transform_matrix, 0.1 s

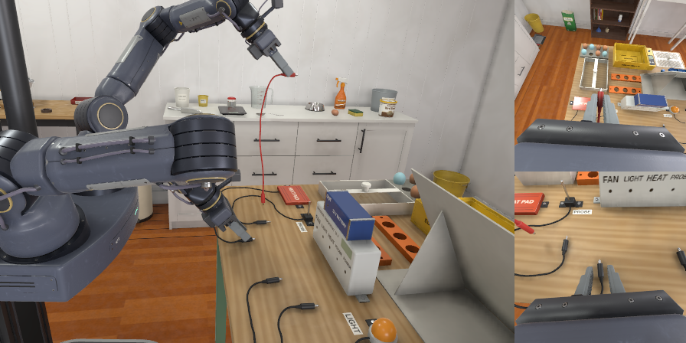R 448 49 31, 63 17 -76, 26 -97 0, 26. L 549 235 421, 69 10 -72, 14 -99 0, 11. Base. Camera 429 -759 524, 5 93 -37, 100 -3 6
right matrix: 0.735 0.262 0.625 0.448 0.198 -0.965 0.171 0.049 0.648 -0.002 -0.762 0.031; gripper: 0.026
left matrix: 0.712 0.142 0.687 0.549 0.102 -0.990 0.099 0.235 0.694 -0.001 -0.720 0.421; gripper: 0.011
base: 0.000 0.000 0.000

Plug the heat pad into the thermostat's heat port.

right matrix: 0.738 0.270 0.618 0.453 0.203 -0.963 0.179 0.050 0.643 -0.006 -0.765 0.018
left matrix: 0.712 0.142 0.687 0.549 0.102 -0.990 0.099 0.235 0.694 0.000 -0.720 0.422; gripper: 0.000
